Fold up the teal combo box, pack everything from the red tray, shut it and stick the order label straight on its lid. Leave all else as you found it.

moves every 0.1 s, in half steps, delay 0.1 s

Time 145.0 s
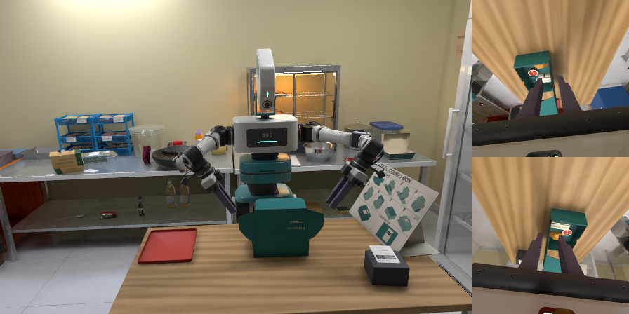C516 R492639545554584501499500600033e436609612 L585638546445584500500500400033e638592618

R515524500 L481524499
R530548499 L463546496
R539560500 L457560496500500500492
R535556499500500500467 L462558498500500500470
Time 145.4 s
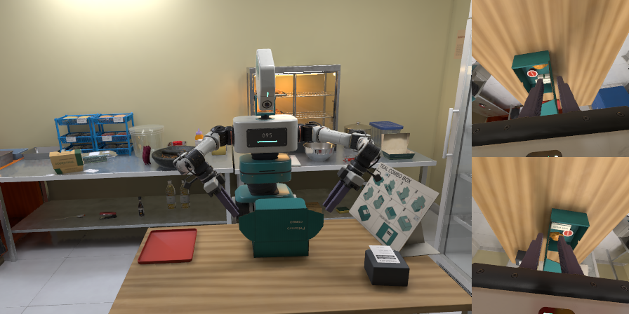C516 R497646545554584501499500600030e438614613 L580645545445584500500500400022e636597617

R522532500 L478534502
R508510501 L493512502
hold
R504504500500504500500 L496512500501496498500
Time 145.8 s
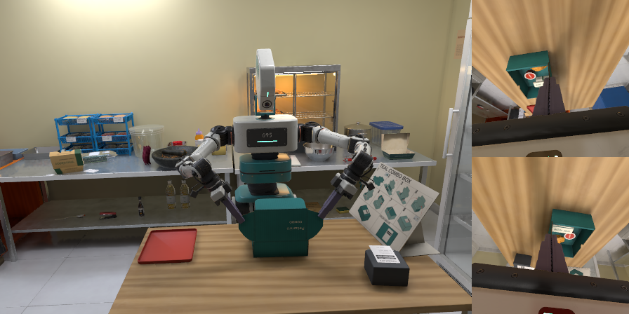C516 R500652545554584500499500600001e439616613 L576650545445583500500500400001e636598617

R505504509500526500500 L494512509501474498500e539494526
R505504519500548500500 L495512519501452498500e565494547
R508506529497558501500 L490514531498440499500e573498561
R512506530494562500500 L488514532494436500500e566494562
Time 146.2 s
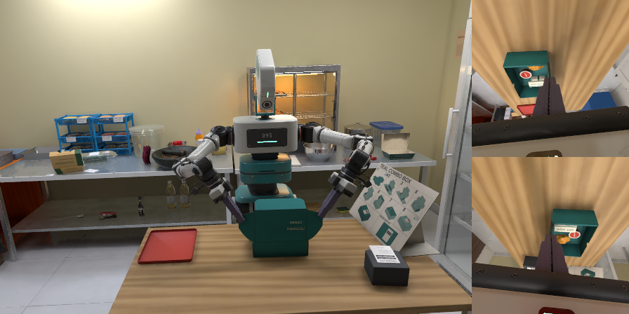C516 R501652548553584486524501597001e429620621 L576650548447583486524499403001e648597626

R514508531492562499500 L485516533494436500500e549488551
R516508530494562498500 L484516530495438502500e526484532
R520510527495560496500e493508512 L483518528497440503500e511498515
R520510525495558496500e507518503 L480518524497442503500e497518497
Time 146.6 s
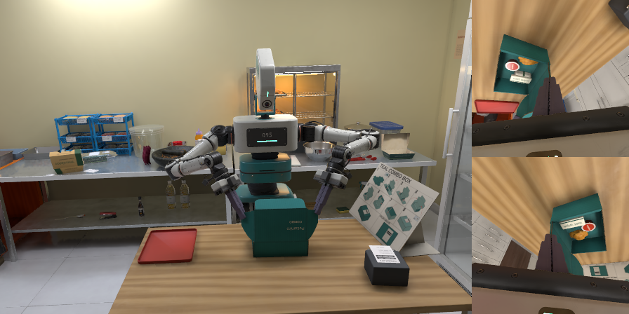C516 R503652554541581457566506574001e422624629 L573650554459580456567494426001e656595635

R522510521496560494500 L479518522496440505500e484526481
R524512520496562494500 L477518519495438507500e464520460
R524510516495560491500 L477518515495440507500e451522449
R525510514495556490500 L479518511496442509500
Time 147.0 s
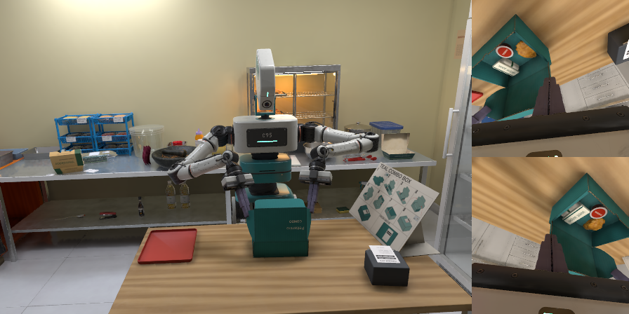C516 R508654559519575437593506535001e431632625 L568651559480574436594495465001e650600628

R523512511494554489500 L479518509494444510500
R523514513489552489500 L480522512489448511500
R514522518478534491500 L490528515478466506500
R504530523465510495500 L500536522467488502500e477548498
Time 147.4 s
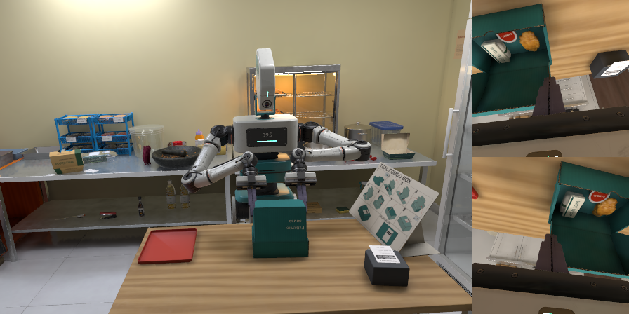C516 R513656562496566425600499495001e446640623 L563654562503566425600502505001e635609618

R498536527460498497500 L504542527460498499500e492554510
R498538527458498498500 L503544525458500498500e487560512
R498540523458500498500 L505544521458500498500e479560511
R499540519460498497513 L504542517460498499500e475556509
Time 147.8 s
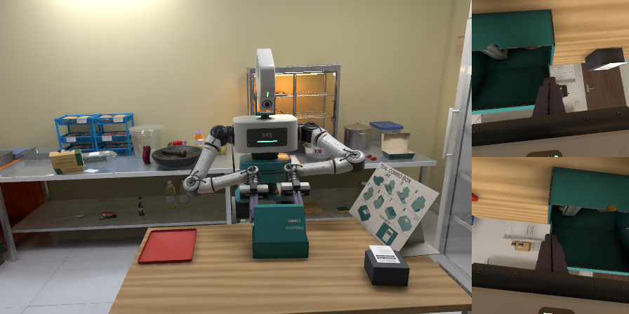C516 R513663567495536407600497494001e441648633 L562661568503536407600505505001e632622620

R501526513475498499500 L505528510475498499500
R501512509
R500504504503498497500
hold
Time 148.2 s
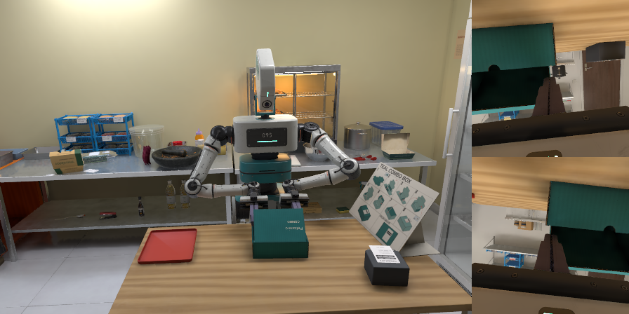C516 R513667570496520402600496495014e441650637 L563666570503519402600506504001e630627621

hold
R500500500502498501503
R495492528521494506500
R486482563547488512503
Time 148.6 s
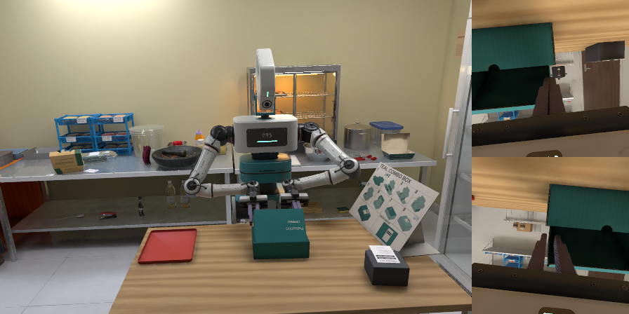C516 R513667571497523403600496496017e439649637 L563666570503520402600505505001e630627621

R468474559561486520500e470478495
R452470529563484525508e482486497
R458464507557476529500e493478480
R477456499550462532507
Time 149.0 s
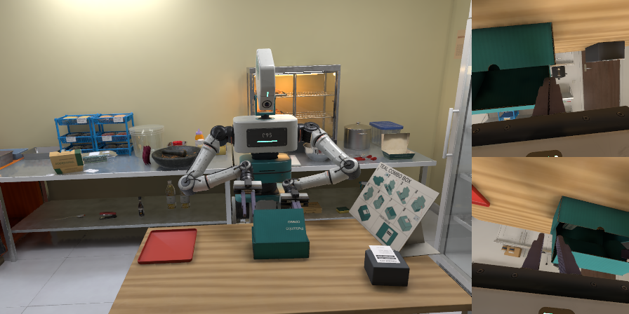C516 R505661580501562422599510509028e434645635 L563666570504520402600505505001e630627621

R492448493546452537500e508428426
R501444492546450537508e506394412
R509446493544450535500e505368416
R514452492543448532512e512364432
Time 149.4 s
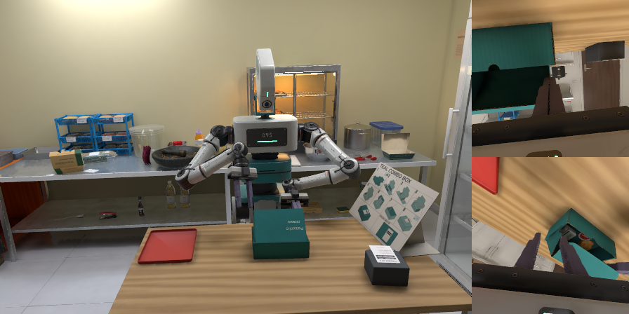C516 R504649579504586448583526549043e435623618 L563666570504520402600505505001e630627621

R530466488541444527500e523376447
R550480481540440520511e536388456
R563492477537438515500e556404462
R567498477536436512500e575430463
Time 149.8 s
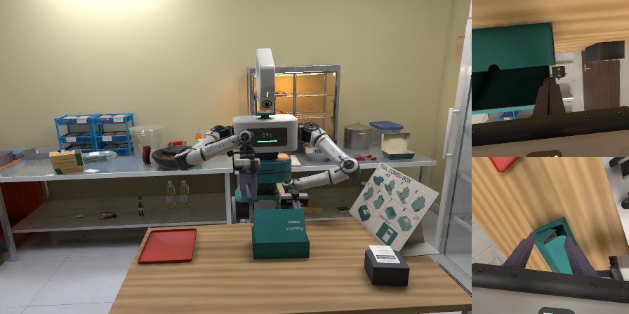C516 R512643576501598478548518586066e444598607 L563666570504520402600505505001e630627621

R572508476536440508500e590452469 Le500504500
R574518475533446502500e603480474
R566518479530456499500e600500481
R539514489518474498500e561504492
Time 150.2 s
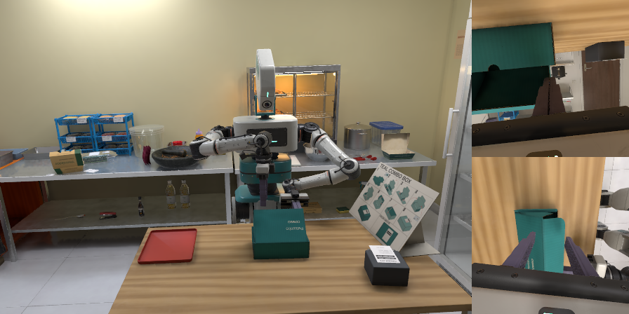C516 R527645571500600506507494600066e466592601 L563666570504520402600505505001e630627621

R512508496
hold
hold
hold
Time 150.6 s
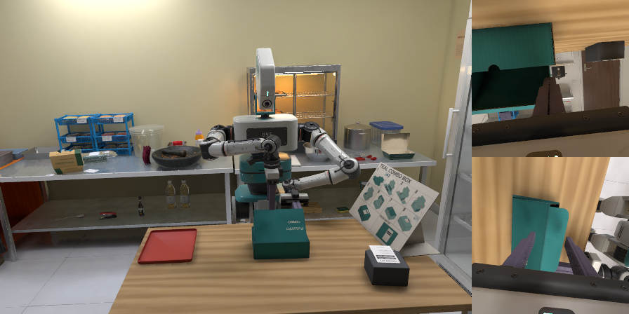C516 R530646570500599511500489599066e468592601 L563666570504520402600505505001e630627621

R501506498500500500497
R500522494
R501542487500502500500
R500548489491502501500
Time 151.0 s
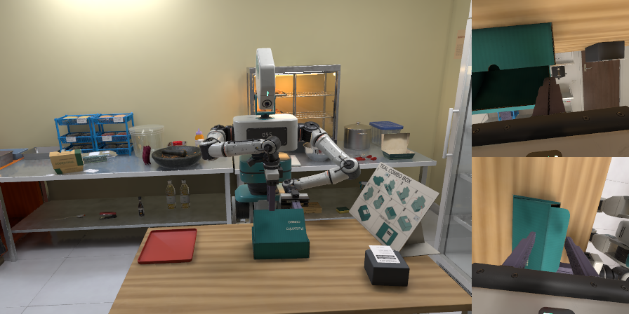C516 R530649569500599511500489599063e468595601 L563666570504520402600505505001e630627621

R500542494483502500491 L500502500502500501513
R501524498487500499500
hold
L500502500503498499500
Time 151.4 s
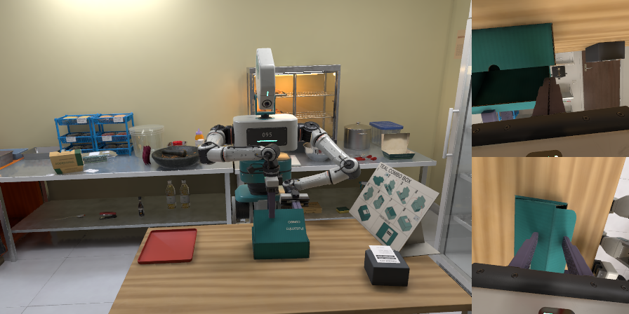C516 R531656568500600503500497600054e465597602 L563666570503520402600505504003e630627621

hold
hold
L503496503502502501504
L520490527508508497500
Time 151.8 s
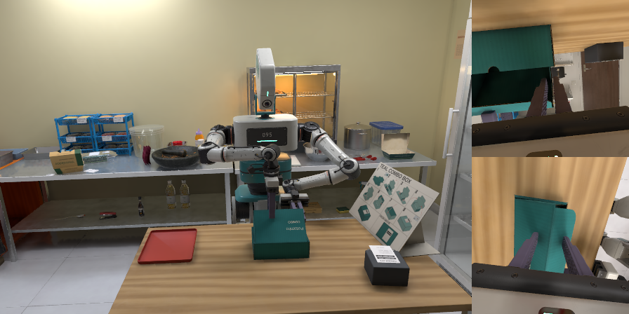C516 R531656568500600503500497600054e465597602 L563666570504521402600505505018e630627621

R501506498496500500492 L542484546513512490500
R499510497483500500495 L569492531511510483500
R499512497468502500490 L586502499505508476500
R499516497459502501488 L586508472500510461500e579460557
